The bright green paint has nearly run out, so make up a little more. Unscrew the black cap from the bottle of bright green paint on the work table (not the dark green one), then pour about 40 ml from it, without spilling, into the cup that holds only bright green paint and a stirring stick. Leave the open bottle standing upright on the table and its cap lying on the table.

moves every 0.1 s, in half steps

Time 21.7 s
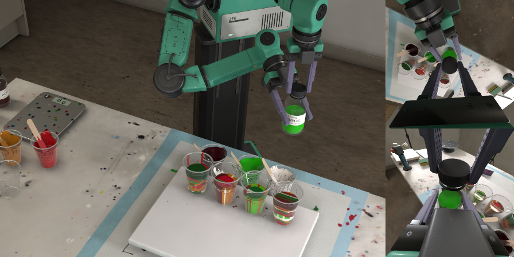C540 R575763576531547418407500464056e490763622 L573742583501600499598499520039e607683650

L500498504501386502500e480486505
L500498504501388502500
L500498504501388502500e491498500
L500498504501388502500e501506497
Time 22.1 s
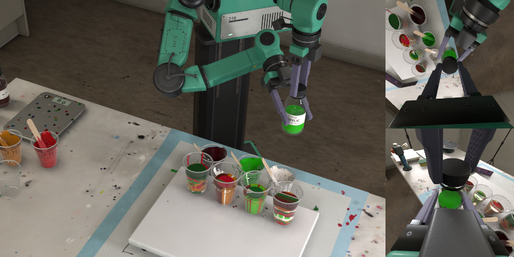C540 R575763576532547418407500464056e490762622 L573742583501600500551500586039e604680651

L500498504501386502500e503508496
L502498504501386502500
L502496504500412500500
L499492503500458500500
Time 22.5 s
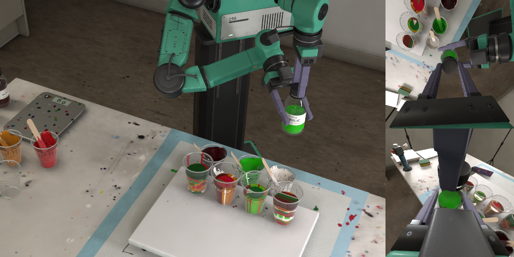C540 R576762576532547417407500464056e490763622 L573742583500600500484500599039e603680651

L499488503
L499490503
L502492504
hold
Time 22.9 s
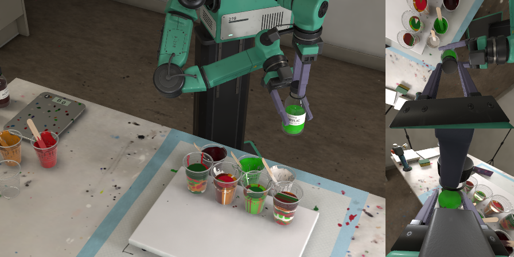C540 R576762576532547417407500464056e490763622 L573740583500600501483499598039e603680651

hold
hold
L501488502
R499500503 L501474502
R492508506500502500500 L500456504
